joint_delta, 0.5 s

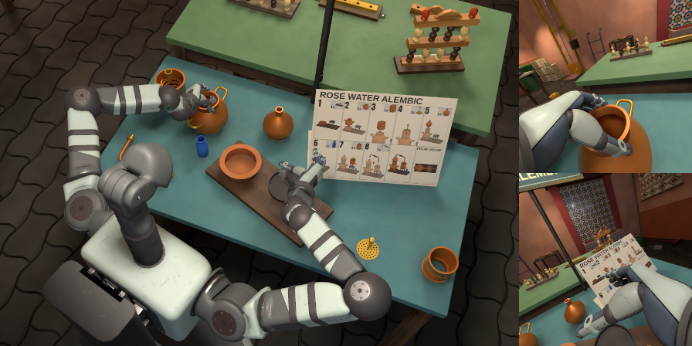R joints 143 52 51 138 35 38 42, 503 -107 286, 48 79 -39, 84 -54 -3, 81, tips 13 -10 103, 18 89 104, 3 90 105, -11 90 102. L joints 110 50 62 101 54 38 16, 624 295 121, 49 -27 -83, -60 -79 -10, 72, tips 14 2 105, 19 -83 105, 2 -83 106, -13 -80 103. Torso joints 593. Base. Camera -186 -435 1427, 44 29 -85, 57 -82 1

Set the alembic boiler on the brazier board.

R500501500501500501500500 L527500510502533479509485t498463499i499515502m502515500r502518500 B500500500
